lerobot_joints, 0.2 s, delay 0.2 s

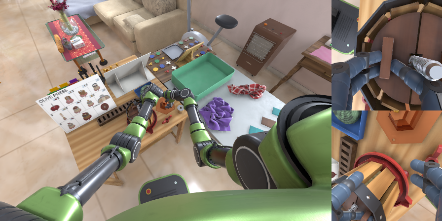R joints 7 11 79 62 -59 105, 639 -153 943, 30 33 -90, -59 -67 -45, 67, tips 0 -43 145, 12 42 147, -12 42 147. L joints -32 35 51 -37 -81 -131, 588 -3 944, -24 29 -93, 93 35 -13, 8, tips 0 12 144, 12 -14 146, -12 -13 146. Torso joints 767. Base. Camera 100 -20 1757, 49 -14 -86, -28 -96 0
{"right_j1.pos": 6.7, "right_j2.pos": 11.0, "right_j3.pos": 79.4, "right_j4.pos": 62.0, "right_j5.pos": -58.7, "right_j6.pos": 105.4, "right_grip.pos": 53, "right_thumb_x.pos": 0.0, "right_thumb_y.pos": -42.7, "right_thumb_z.pos": 145.1, "right_index_x.pos": 11.5, "right_index_y.pos": 41.6, "right_index_z.pos": 146.9, "right_middle_x.pos": -11.5, "right_middle_y.pos": 41.8, "right_middle_z.pos": 146.7, "left_j1.pos": -32.3, "left_j2.pos": 34.7, "left_j3.pos": 51.4, "left_j4.pos": -37.3, "left_j5.pos": -80.7, "left_j6.pos": -131.0, "left_grip.pos": 6, "left_thumb_x.pos": 0.0, "left_thumb_y.pos": 11.9, "left_thumb_z.pos": 144.4, "left_index_x.pos": 11.5, "left_index_y.pos": -13.6, "left_index_z.pos": 146.2, "left_middle_x.pos": -11.5, "left_middle_y.pos": -13.1, "left_middle_z.pos": 146.0, "t1.pos": 767.1, "forward.pos": 0.0, "left.pos": 0.0, "turn_left.pos": 0.0}

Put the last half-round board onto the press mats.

{"right_j1.pos": 7.2, "right_j2.pos": 10.6, "right_j3.pos": 79.4, "right_j4.pos": 55.6, "right_j5.pos": -54.8, "right_j6.pos": 112.6, "right_grip.pos": 53, "right_thumb_x.pos": 0.0, "right_thumb_y.pos": -42.2, "right_thumb_z.pos": 145.4, "right_index_x.pos": 11.5, "right_index_y.pos": 41.1, "right_index_z.pos": 146.9, "right_middle_x.pos": -11.5, "right_middle_y.pos": 42.2, "right_middle_z.pos": 146.7, "left_j1.pos": -32.4, "left_j2.pos": 34.8, "left_j3.pos": 51.5, "left_j4.pos": -37.3, "left_j5.pos": -80.8, "left_j6.pos": -131.1, "left_grip.pos": 0, "left_thumb_x.pos": 0.0, "left_thumb_y.pos": 6.9, "left_thumb_z.pos": 142.4, "left_index_x.pos": 11.5, "left_index_y.pos": -8.6, "left_index_z.pos": 144.2, "left_middle_x.pos": -11.5, "left_middle_y.pos": -9.0, "left_middle_z.pos": 144.0, "t1.pos": 767.1, "forward.pos": 0.0, "left.pos": -0.1, "turn_left.pos": 0.0}
